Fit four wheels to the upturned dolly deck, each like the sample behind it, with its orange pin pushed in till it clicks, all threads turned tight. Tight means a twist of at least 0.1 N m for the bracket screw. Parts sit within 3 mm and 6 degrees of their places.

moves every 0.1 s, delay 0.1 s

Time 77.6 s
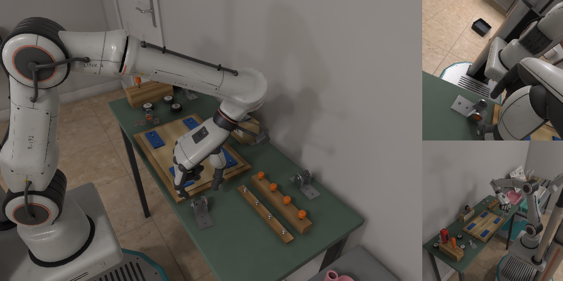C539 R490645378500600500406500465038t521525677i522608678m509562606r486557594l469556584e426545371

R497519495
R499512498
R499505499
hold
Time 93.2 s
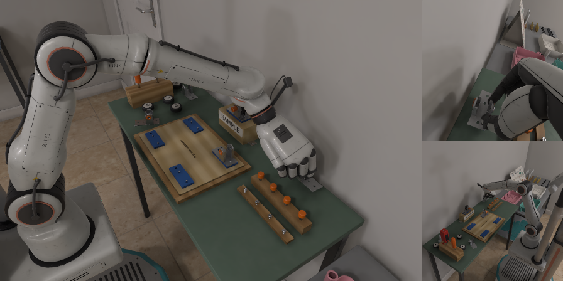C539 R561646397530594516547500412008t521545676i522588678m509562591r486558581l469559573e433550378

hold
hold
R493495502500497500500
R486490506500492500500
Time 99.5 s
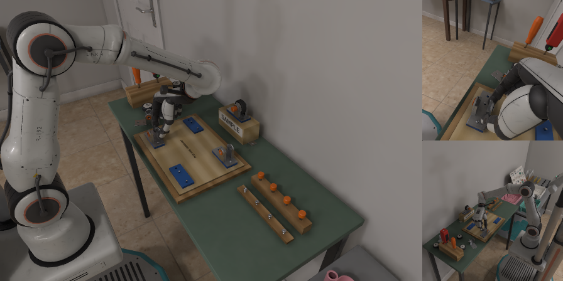C539 R452648452468593483446497584010t522545676i522588678m509564589r485561579l469560572e421546382

R500493499t500499500i500502500
R500488499t500498500i500502500
R499481500500501500500t500495500i500505500m500499502r500499502l500499502
R499477501500502500500t500489500i500510500m500500503r501496504l500500504
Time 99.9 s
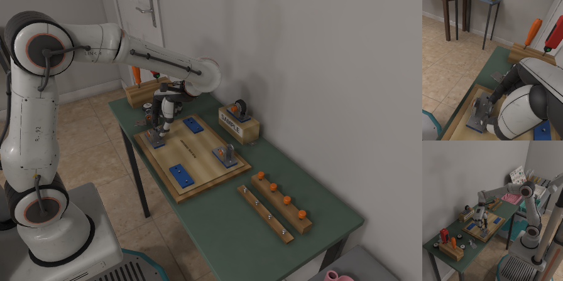C539 R452646452468593483446497584014t522542676i522591678m509564589r485561579l469560572e420545382

R498474504500504500500t500485500i500514500m500498509r500498508l500498505
R497475509499507500500t500488500i500512500m499499508r500499506l502497508
R494486519499509499500m499500509r500500504l501498505
R491498528499511499500m500500508r500500503
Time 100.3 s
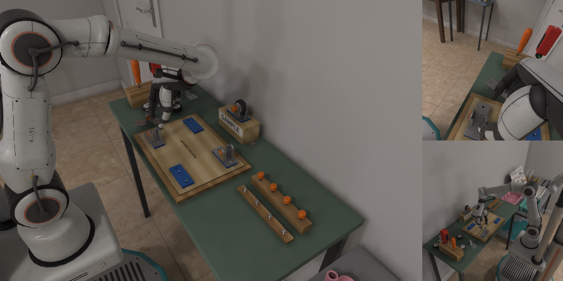C539 R452635454467593485452498588035t522528677i522606678m509562597r486558587l469557578e416543379

R488505536500514499500m500499506r500500503l500500502
R487507540500517498500r500500503
R487509541500516498500t499499500r500500503l501500502
R488509539501514498500r500500503l501500502
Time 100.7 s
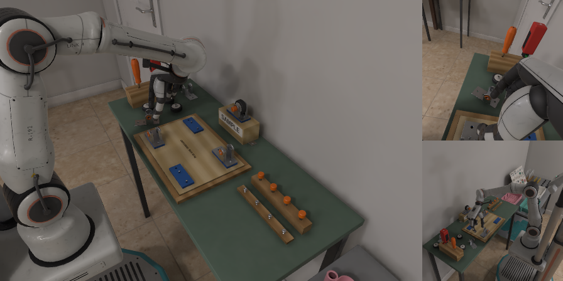C539 R447636470466593489470500596038t522525676i522608678m509562605r486557591l469556582e412543380

R490509530501511498500l501499501
R493506519502507499500l500499501
R497503509502504499500
R499501502
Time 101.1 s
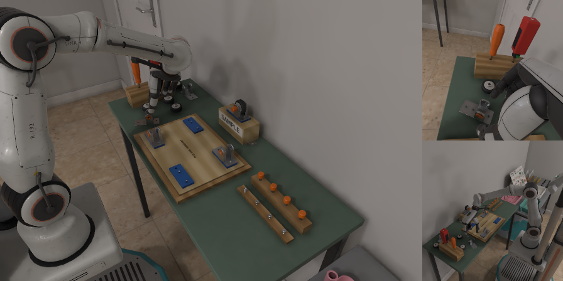C539 R442640483466594494486501599039t521525677i522608678m509562605r486557593l470556584e411543382

hold
Rl501500500
hold
hold
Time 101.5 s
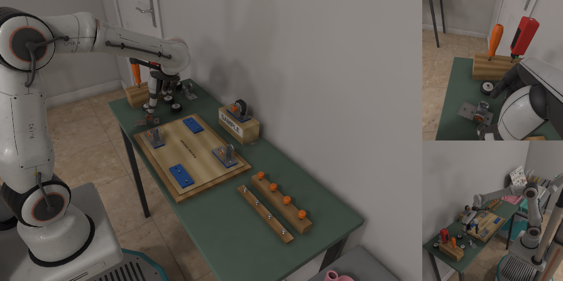C539 R442640484466594495487500599039t521525677i522608678m509562605r486557593l470556585e411543382

hold
R500499498
hold
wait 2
R495507503
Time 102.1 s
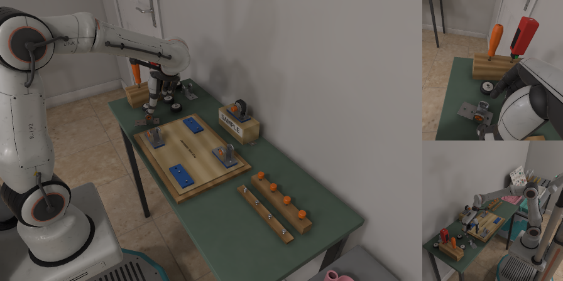C539 R442640484466594495487500599039t521525677i522608678m509562605r486557594l470556585e411543382

R490515506
R489522506
R492523504
R496519501501500500500
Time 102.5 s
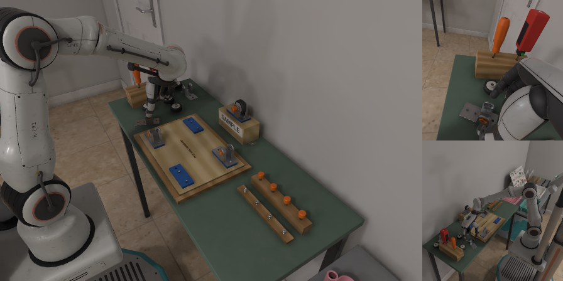C539 R438648487466594495487501599039t521525677i522608678m509562605r486557594l470556585e411544384

R499513499
R500505498
R500501499
hold
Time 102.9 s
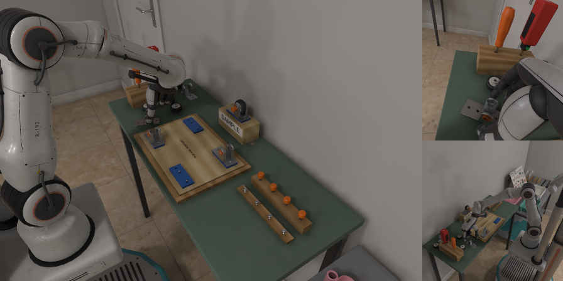C539 R437653487466594496487500599039t521525677i522608678m509562605r486557594l470556585e413545386

hold
Rt500503500i499497500
Rt500506500i499494500
Ri500494500
Rt500505500i500494500
Rt500504500i500494500
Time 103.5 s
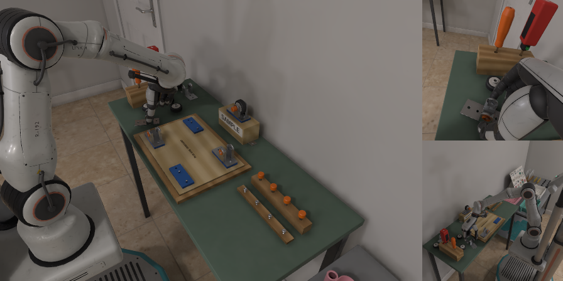C539 R437653487466594496487500599031t521530677i521603678m509561605r486557594l470556585e413545386

Rt500504500i500494500
Rt500504500i500493499
Rt500504500i500493499
hold
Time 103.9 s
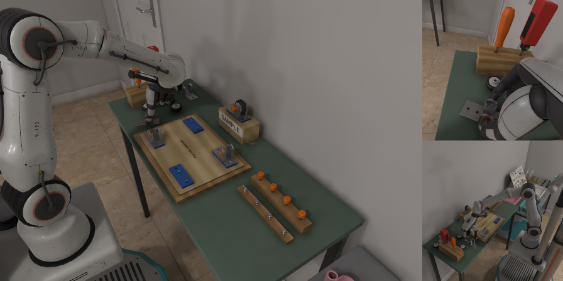C539 R437653487466594496487500599024t521534677i521597678m509561605r486557594l470556585e413545386

Rt501513497i501486497m500500497r500500497l500500497
Rt502522494i503478494m500500495r500500496l501500496
Rt503525493i504475492r500500496
R500498499t502525493i504474492m500500495r500500496l501501496
R500495499t502525494m500500496r500500496
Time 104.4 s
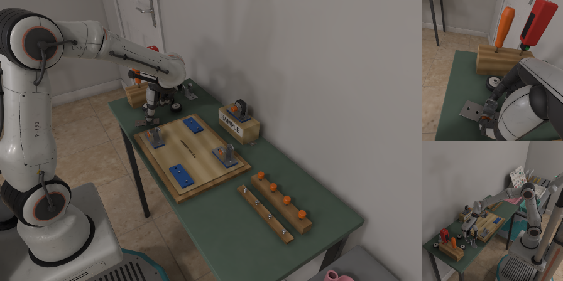C539 R437653487466594496487500599021t521536676i522595678m509562600r486557590l470556581e413545386

R500492499t502522495i503477494m500500496r500501496l501501497
R500487499t501514497i502485496m500500496r500501496l500501497
R500483499t501511498i501488498m500500496r500501496l500501497
R499483499m500500496r499501496l500501497
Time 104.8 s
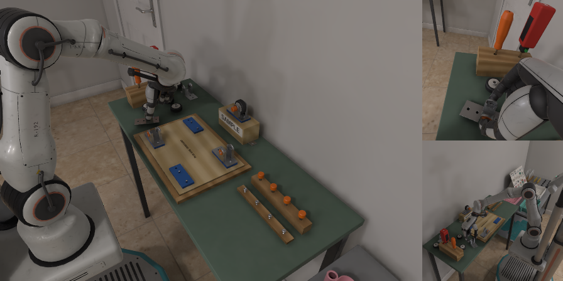C539 R437650487466594496487500599022t521535676i522595678m509562595r486558585l470557577e412544385

R499486498t501513498i501486497m500501496r499501497l500501497
R500492499t501516497i502484496r499502498
R500496499t502519496i503482495m500502498r500502498l500501498
Rt502521495i504479494l500501499
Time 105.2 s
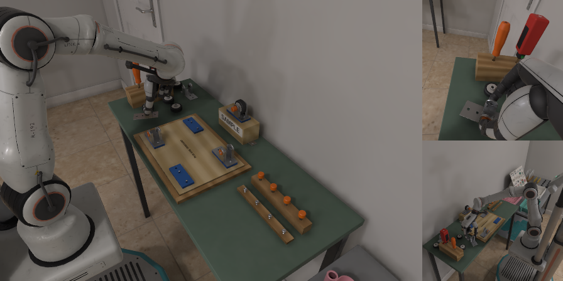C539 R437644487467594496487500599023t521535677i521595678m509563590r486559581l469559573e410543383

Rt502524494i504477493r500502499
R501499498t502526493i503475492
R507497496500503500500
R515495493500508500500
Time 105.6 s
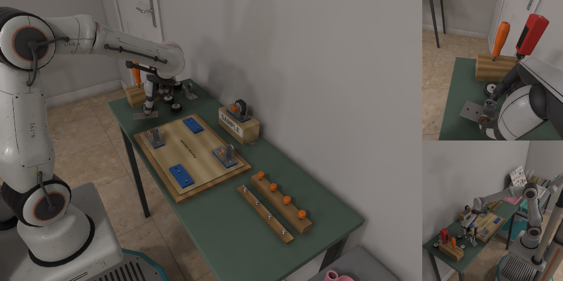C539 R437644487466594496487500599023t521535677i522595678m509564589r486561579l469560572e410543383

R523492488500514501500
R528492485500518500500
R530491484500522500500
R530491483500525500500
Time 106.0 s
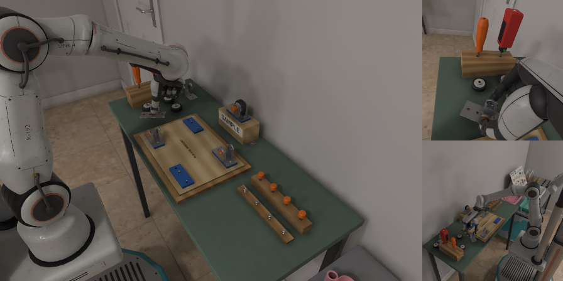C539 R447642483465594502507500600023t521535677i521595678m509564589r486561579l469560572e409542378

R530492484500525499500
R529493484500525499500
R529494485500526499500
R529494485499526499500
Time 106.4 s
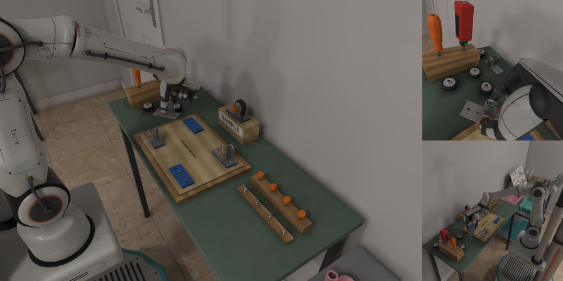C539 R461639478468593516543500590023t521535677i521595678m509564589r486561579l469560572e403540370

R530495484499525499500
R529497485500523499500
R528500486499521499500
R526504487499518499500
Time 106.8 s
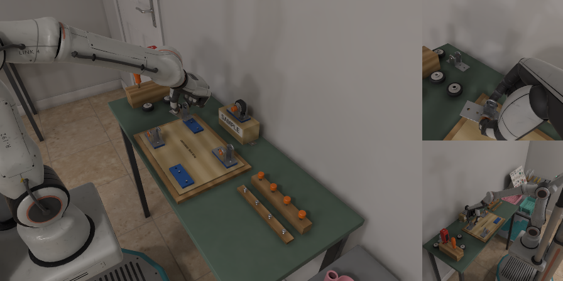C539 R474637472475593527574500568023t521535677i521595678m509564589r486561579l469560572e398539366

R517509491499512499500
R508513495499507499500
R502509498
R500503499500501499500
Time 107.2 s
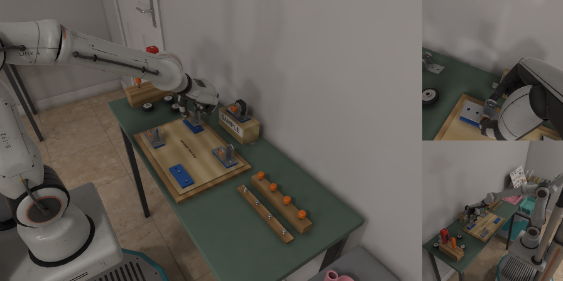C539 R483641469481593531586501552022t521535677i521595678m509564589r486561579l469560572e398540366

hold
Rt501519495i503482495
Rt500511498i502489498m500500499r499500499
R501501500499500501500
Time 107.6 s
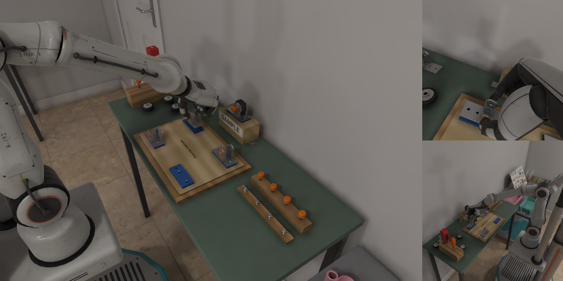C539 R483641469482593531586500551023t521535677i521595678m509564589r486561579l469560572e398540366

R501502501498500503500i502488497
R501503501
R500504500500500501500
R500504500
